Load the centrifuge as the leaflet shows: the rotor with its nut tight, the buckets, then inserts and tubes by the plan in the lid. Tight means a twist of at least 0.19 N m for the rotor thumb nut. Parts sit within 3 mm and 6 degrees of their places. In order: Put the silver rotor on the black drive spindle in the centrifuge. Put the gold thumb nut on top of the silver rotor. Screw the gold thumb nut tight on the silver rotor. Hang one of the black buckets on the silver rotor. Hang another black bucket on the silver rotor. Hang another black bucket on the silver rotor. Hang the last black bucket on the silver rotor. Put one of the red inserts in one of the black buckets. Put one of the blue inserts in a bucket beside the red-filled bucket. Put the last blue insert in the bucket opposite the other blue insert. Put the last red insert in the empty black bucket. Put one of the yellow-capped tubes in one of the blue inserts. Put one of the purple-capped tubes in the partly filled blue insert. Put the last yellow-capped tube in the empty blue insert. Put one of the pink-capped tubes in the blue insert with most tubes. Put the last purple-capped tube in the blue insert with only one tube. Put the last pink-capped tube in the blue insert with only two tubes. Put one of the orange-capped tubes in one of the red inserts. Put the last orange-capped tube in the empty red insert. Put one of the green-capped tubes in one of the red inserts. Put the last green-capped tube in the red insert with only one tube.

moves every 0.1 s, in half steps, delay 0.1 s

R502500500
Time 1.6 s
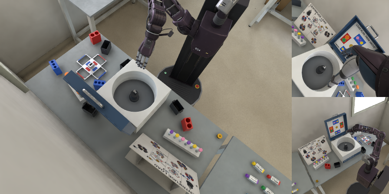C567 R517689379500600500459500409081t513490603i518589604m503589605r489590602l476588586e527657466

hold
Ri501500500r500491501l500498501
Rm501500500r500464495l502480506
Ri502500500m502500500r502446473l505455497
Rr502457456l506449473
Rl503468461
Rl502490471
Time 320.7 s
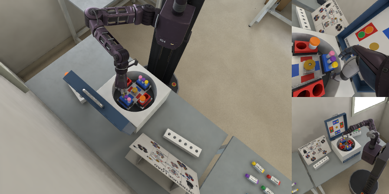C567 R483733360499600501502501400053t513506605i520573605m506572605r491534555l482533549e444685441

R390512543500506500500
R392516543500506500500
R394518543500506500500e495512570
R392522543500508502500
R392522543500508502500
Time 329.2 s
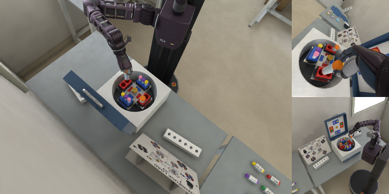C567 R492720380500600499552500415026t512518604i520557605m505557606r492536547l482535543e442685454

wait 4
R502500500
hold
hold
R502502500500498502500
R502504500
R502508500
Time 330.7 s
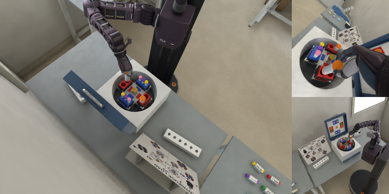C567 R492725380499600499553500415026t512518604i520557605m505557606r492536547l482535543e442686454

R504546500
R502562498
R502568498500500502500
R502558498
R502540500e500506500
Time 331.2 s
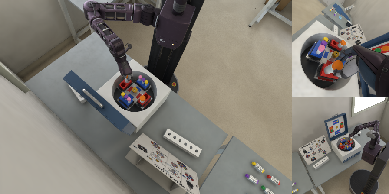C567 R492737380499600499553500415026t512518604i520557605m505557606r492536547l482535543e442691453

R502524500
R502510500
R502506500
hold
R502502500
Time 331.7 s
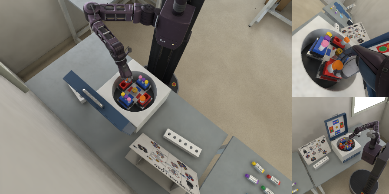C567 R493742380498600499553500415027t513517604i520557605m505557606r492536547l482535543e442691453

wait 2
Rt501510498i499496499m500495498
R502500500t500501500i500500501m500499500
R502498500t500498500i500502500m500502500
R502496500t500496500i500504500m500504500
R502492500t500491500i500511500m500513500r500500501l500500501
R502486500t500488500i500513500m500514500r500500503l500499503
R498478498t500493500m500510499r500499504
R492472496500502500500r500498506l501499504
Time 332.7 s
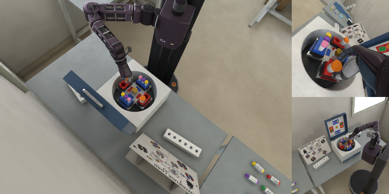C567 R492740380498600499553500415051t512507605i520569605m505571606r492536549l482534545e442691454

R476474493500508500500t500501500l500500503
R454482490500516500500
R429492487500522500500r500500502l500500501
R409502486500526500500m500499500l501499502
R396514487500528500500
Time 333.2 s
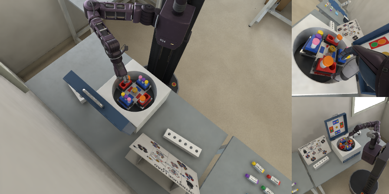C567 R482736378499600499543500410053t512507604i520572605m505573605r492534555l482534549e442691459

R390522491500530500500
R388528495500530500500
R386532497500530500500
R388536501500530500500
R390540503500528500500
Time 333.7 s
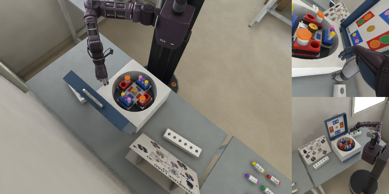C567 R454742376500600500520500402053t512507605i520572605m505572605r492534555l482533550e442694464

R392540503500526502500r500499500e498506502
R390542503500526502500e498504494
R392542503500528502500e499504486
R396544503500528500500
R408540500500524502500
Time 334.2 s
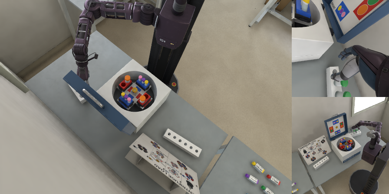C567 R427752377500600500497500400052t512507605i520572605m505572605r492533555l482533550e442695462

R420536498500520502500
R438532497500516502500
R454530496500512502500
R474524497500508502500
R488516497
